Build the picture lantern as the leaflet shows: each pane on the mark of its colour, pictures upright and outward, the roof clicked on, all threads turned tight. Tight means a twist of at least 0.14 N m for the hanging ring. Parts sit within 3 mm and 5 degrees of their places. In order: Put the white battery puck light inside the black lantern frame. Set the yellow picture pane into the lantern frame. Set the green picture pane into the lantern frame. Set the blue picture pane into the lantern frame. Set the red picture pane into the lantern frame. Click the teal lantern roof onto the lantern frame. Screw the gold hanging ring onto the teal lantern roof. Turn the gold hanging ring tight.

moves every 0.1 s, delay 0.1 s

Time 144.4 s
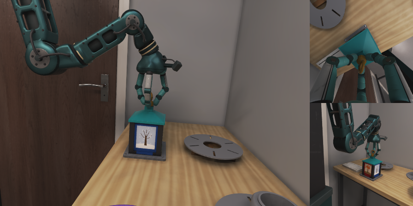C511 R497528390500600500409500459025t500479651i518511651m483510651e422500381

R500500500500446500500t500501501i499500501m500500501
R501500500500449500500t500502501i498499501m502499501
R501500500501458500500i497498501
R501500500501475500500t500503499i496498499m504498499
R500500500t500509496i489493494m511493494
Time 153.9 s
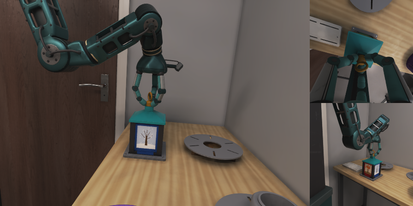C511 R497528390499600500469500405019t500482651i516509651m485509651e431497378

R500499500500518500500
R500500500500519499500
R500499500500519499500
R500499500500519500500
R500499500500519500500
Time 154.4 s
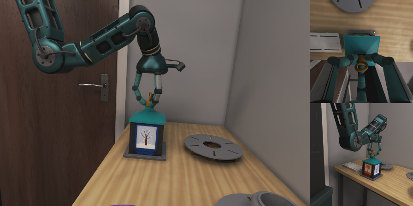C511 R497528390500600500440500420019t500482651i516509651m485509651e427499379

R500499500500519500500
R499500500500519500500
R500499500499519500500
R500499500499519500500
R500499500500519500500
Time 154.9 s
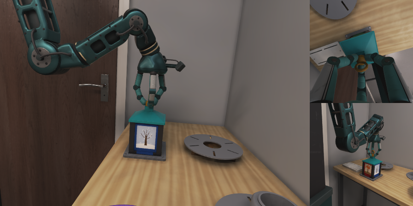C511 R497528390499600500417499445019t500482651i516509651m485509651e423499380

R500500500500519499500
R500499500500517499500
R500499500500511500500
hold
hold
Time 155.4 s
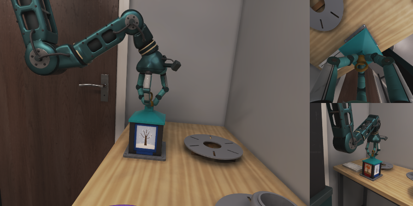C511 R497528390500600501405500469019t500482651i516509651m485509651e421500381

Rt500517491i480488488m521487486
Rt500514493i483490490m517489489
R500500500499498499500t500505498i494497497m506496497
R500500500499497499500t500499500i501500500m499500500
Rt500499500m499501500
R500500500t500498500i501501500m499501500
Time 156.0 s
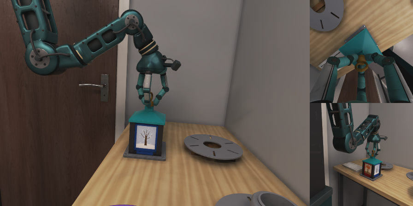C511 R497528390500600500406500467023t500480652i517510651m484509652e421500381

Rt500498500i501501500m498501500
R500500500500497500500
R500500500500486500500
R500500500499474501500m499501500
R500500500499463501500
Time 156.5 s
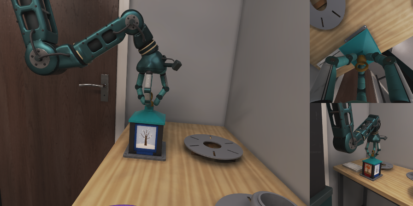C511 R497528390500600499411500455027t500478652i519511652m482511652e423500380

R500500500500456500500t500501501i499500501m501499501
R500500500501458500500t500501500i499500500m501500500
R501500500501466500500t500506498i492496497m508496497
R501500500500480501500t500512495i484491492m515491492
Rt500515493i480489489m519489489
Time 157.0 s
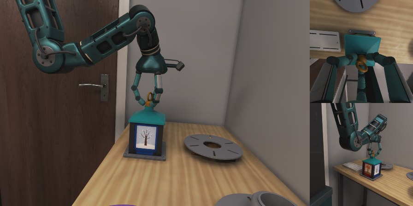C511 R497528390501600499455500411024t500480652i518510652m483510652e429498379

R500499500500499500500
Rm517490490
Ri483490490
hold
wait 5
R500498500501508500500
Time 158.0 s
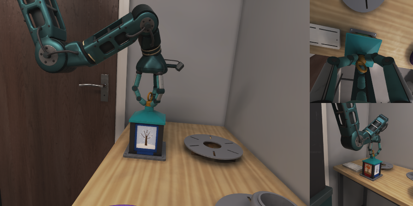C511 R497528390500600499461499408020t500482651i516509651m484509651e430498378

R499498500501518500500
R499499500500535500500
R499499500500549500500t500510495i487492493m513492493
R499499500500550500500t500503499i495497498m505497498
R500499500500539499500t500499500i501500500m499500500
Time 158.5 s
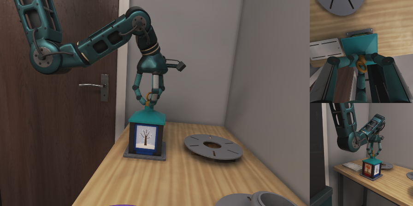C511 R497528390499600500424500435020t500482651i516509651m484509651e424499380

R500499501500509500500t500499500i501501500
R500499500500478500500t500499500i501501500m499501500
R500500499500455500500
R500500500500446500500t500501501i501501501m501500501
R500500500500449500500t500502500i497498499m503498499
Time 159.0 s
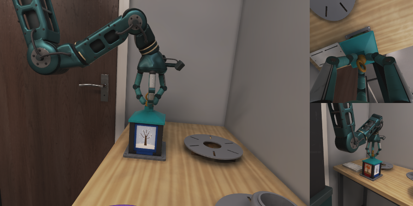C511 R497527390500600500424500435025t500479652i518510652m482510652e424499380

R500500500500460500500t500509497i489493495m511494495
R500500500500491500500t500514493i481489490m518490490
R500500500500523501500t500513494i484491492m516491492
R499499500500545501500
R499499500500554500500t500509496i489493494m512493494
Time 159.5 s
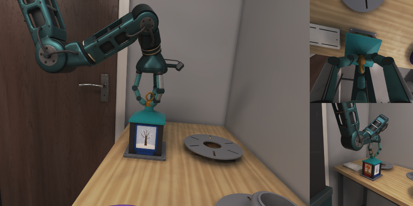C511 R497528390499600500447499415020t500482651i516509651m484509651e427498379

R500499501500551499500t500503499i496498498m504498498
R500499500500539499500t500499500i501500500m499500500
R500500500500509499500t500499500m499501500
R500500500500478500500t500499500i501501500m498501500
R500500500500456500500t500498500i501501500
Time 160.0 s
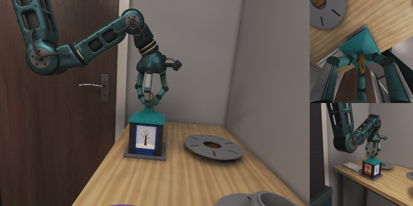C511 R497527390500600500408500460023t500480652i517510652m483510652e422500381

R501500500500446500500t500499501i501501501m501499501
R501500500500449500500t500505498i494496498m506496498
R501500500501458500500t500512495i486492493m514492493
R500500500501475500500t500516492i480488488m519489488
R500499500i481489489
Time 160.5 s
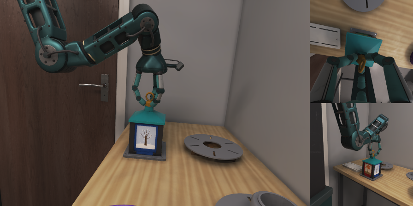C511 R497528390500600500467500406021t500481651i517510652m484509652e431497378

Rt500514494m518490490
hold
Rt500516492i478488487m521488487
R500499500500502500500t500521488i473484481m527485481
R501499500500505500500t500522487i472484480m527484480
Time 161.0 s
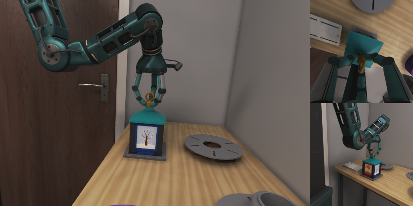C511 R497528390500600500475500403019t500482651i516509651m485509651e432497378

R500499500499511499500i472484480
R500499500499516499500
R499499500500518500500
R500499500500518500500
R500499500500518500500
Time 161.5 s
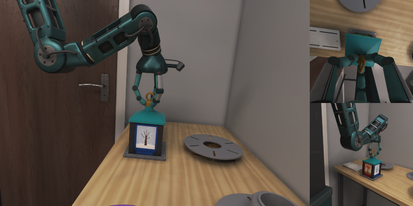C511 R497528390500600500450500414019t500483651i516509651m485509651e428498379

R500499500500519500500
R500499500500519500500
R500499500500518499500
R499499500500518499500
R499499500500519500500
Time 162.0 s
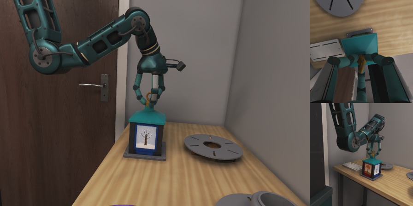C511 R497528390500600500427500432019t500483651i516509651m485509651e425499379

R500499500500519500500
R500499500500519500500
R500499500500519499500
R500499500500518499500
R500499500500512500500
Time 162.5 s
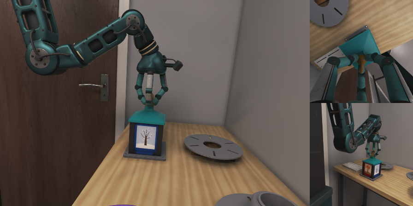C511 R497528390501600500407501462019t500483651i516509651m485509651e421500381

hold
hold
R500498499t500516492i477488486m522488486
Rt500506497i492496496m508496496
Rt500499500i501500500m499500500
R500498500t500499500
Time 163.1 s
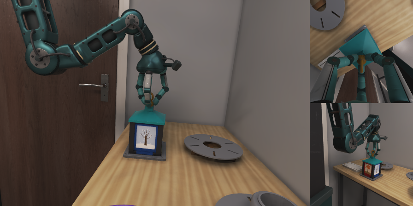C511 R497527390500600500406500465021t500482651i517510652m484509651e421500381

Rt500498500i501500500m499501500
Rt500498500i501501500m499500500
Rt500494500i505503500m495503500
R500499500t500488501i510506500m488507500
R500494500t500484501i513508500m485508500
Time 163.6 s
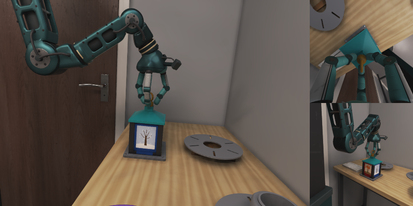C511 R497527390500600500406500466036t500474652i523513652m478513652e422500381

R500487500
R500475500
R500463500
R500455500500501499500t500499500i502501501
R499453500500500497500m500500501
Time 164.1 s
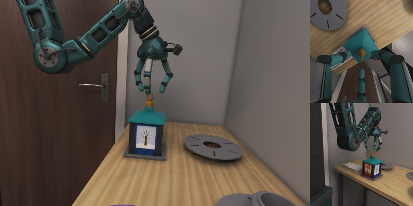C511 R497512390501600500406501467060t500462652i533519652m467519652e430498381

R499461501500500497500
R500474500
R500492500500500500500
R500505500500500500500
hold
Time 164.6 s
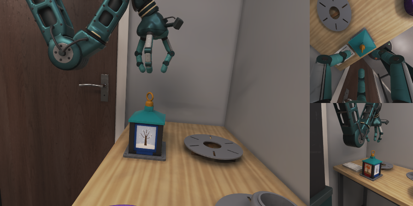C511 R497502390504600500406504467061t500461652i534520653m467519653e436496382

R500503500
hold
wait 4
R500501500
hold
hold
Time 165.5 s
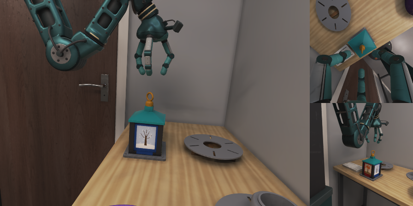C511 R497503390504600500406504467061t500461652i534520653m467519653e435496382

hold
hold
hold
hold
hold
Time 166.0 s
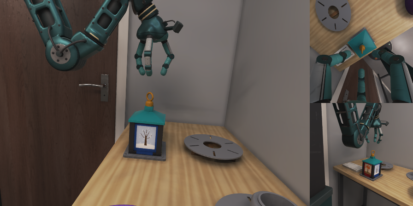C511 R497503390504600500406504467061t500461652i534520653m467519653e435496382

hold
hold
hold
hold
hold
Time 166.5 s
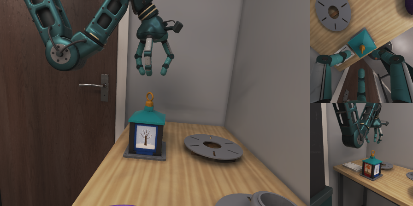C511 R497503390504600500406504467061t500461652i534520653m467519653e435496382

done
